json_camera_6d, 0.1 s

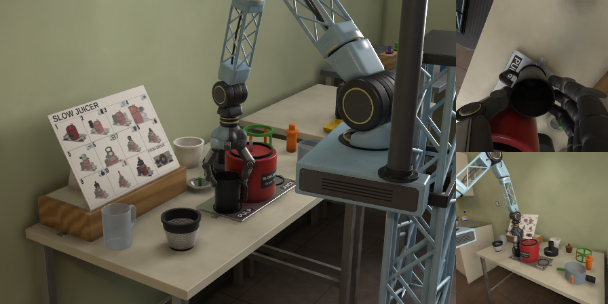R 0 81 2197, -2 94 34, -99 -5 9, 76, tips 0 -50 176, 30 40 178, 0 50 178, -30 42 178. Base. Camera 957, 0 -94 -35
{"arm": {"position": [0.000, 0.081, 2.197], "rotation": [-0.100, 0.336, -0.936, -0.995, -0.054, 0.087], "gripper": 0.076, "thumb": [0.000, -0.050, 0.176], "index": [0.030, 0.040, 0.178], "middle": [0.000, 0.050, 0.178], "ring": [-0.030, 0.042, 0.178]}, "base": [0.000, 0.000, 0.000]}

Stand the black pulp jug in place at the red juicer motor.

{"arm": {"position": [-0.001, 0.081, 2.197], "rotation": [-0.100, 0.337, -0.936, -0.995, -0.055, 0.087], "gripper": 0.056, "thumb": [0.000, -0.043, 0.176], "index": [0.030, 0.038, 0.178], "middle": [0.000, 0.043, 0.178], "ring": [-0.030, 0.039, 0.178]}, "base": [0.000, 0.000, 0.000]}
